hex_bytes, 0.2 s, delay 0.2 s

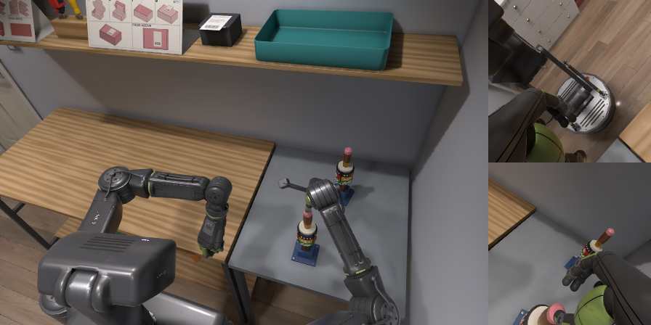R 117 833 603, -15 99 6, 34 0 94, 35, tips 15 22 124, 24 72 125, 7 72 125, -10 41 66, -21 39 59. L -187 897 523, 15 97 21, 56 -26 79, 41, tips 15 -19 124, 23 -74 125, 6 -75 125, -10 -40 66, -22 -39 59. Base. Camera 1889, -8 72 69, 99 11 0

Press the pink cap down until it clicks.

7F47FF842800800800A2B80080080080080080080080080080080080080080080080080080080080080094A800800800800800800800800800800800800800800800800800800
